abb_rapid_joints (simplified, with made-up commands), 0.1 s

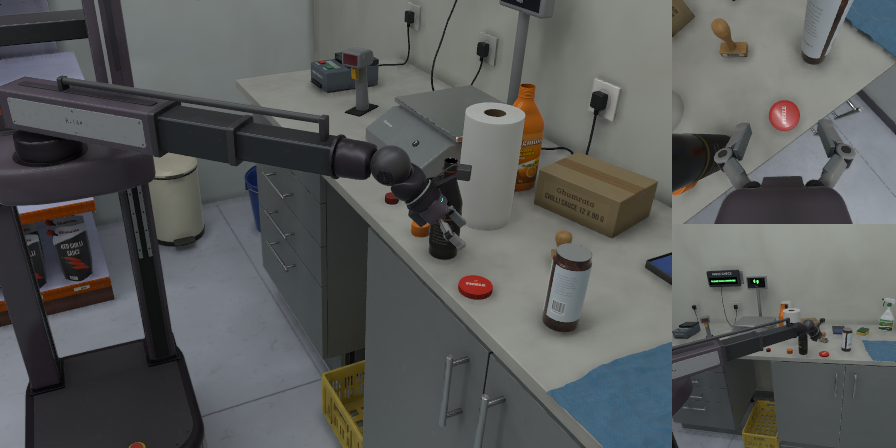R joints -46 152 178 13 -45 162, 683 708 123, 37 63 -69, 86 -52 -1, 70. Torso joints 715. Camera 1602 94 781, -80 31 -51, 36 93 0
MoveAbsJ [-46.3,152.4,178.3,13.4,-44.8,161.9], v10, fine, tool0;
g_MoveTo 69.8;
Set_torso [714.8];

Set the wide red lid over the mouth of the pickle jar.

MoveAbsJ [-46.2,151.3,177.2,13.9,-44.0,161.6], v200, fine, tool0;
Set_torso [686.9];
